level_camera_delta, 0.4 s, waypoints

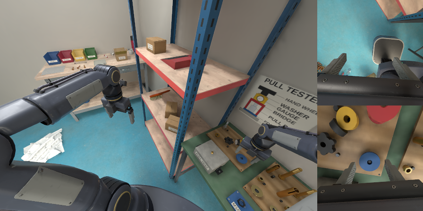R 481 621 270, 0 100 0, 65 0 -76, 68. L -181 398 358, 0 100 0, 95 0 -33, 110. Base. Camera 666, 0 66 75, 100 0 0

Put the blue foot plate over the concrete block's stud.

R498521500500500500500 L500500500 B500500500
